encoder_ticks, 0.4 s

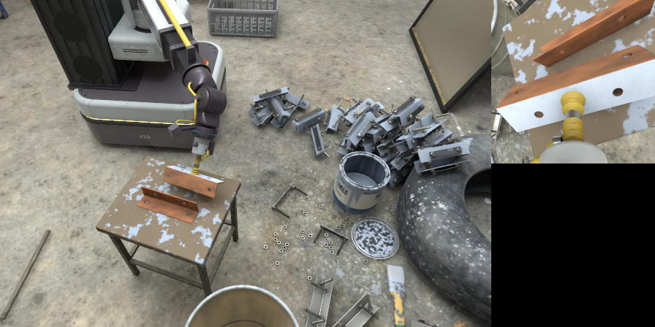R joints 59 83 51 64 -37 -55 -106, 320 -638 377, -17 -67 -72, -89 42 -18, 0. Torso joints 85. Camera 516 -1194 1091, -7 64 -76, 100 10 -1
2722,2997,51,64,1632,1420,838,0,85

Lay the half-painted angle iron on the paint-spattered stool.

2731,2960,53,66,1607,1456,829,0,85
